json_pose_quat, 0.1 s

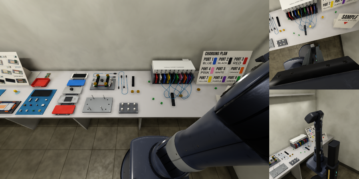R 300 -291 1259, 28 1 -96, 5 -100 0, 15. Base. Head 0 52. Camera 15 153 1541, 61 0 -79, 0 -100 0
{"arm": {"position": [0.300, -0.291, 1.259], "rotation": [0.003, -0.989, -0.026, -0.143], "gripper": 0.015}, "base": [0.000, 0.000, 0.000], "head": [0.000, 0.909]}

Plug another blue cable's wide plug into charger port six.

{"arm": {"position": [0.304, -0.290, 1.223], "rotation": [0.003, -0.990, -0.028, -0.141], "gripper": 0.000}, "head": [-0.003, 0.906]}
